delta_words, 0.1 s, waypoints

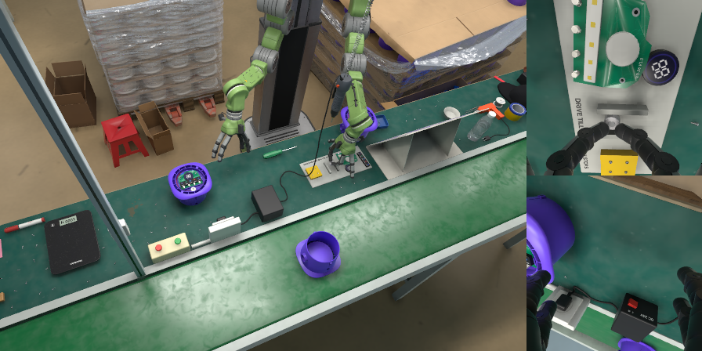R -30 1265 916, -3 89 -45, 75 32 58, 126, tips 18 -74 147, 18 74 147, -18 74 147, -18 -74 147. L 422 1366 971, -14 99 -6, 40 0 -92, 126, tips 18 100 131, 18 -99 132, -18 -13 148, -18 9 147. Base. Camera 1400, 6 84 54, 100 -8 0

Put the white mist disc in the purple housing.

R up 1 away 1 tipaway 0i500500500r500500500 L right 6 up 66 away 9 tipaway 0t500499500m500515494r500483492 B500500500
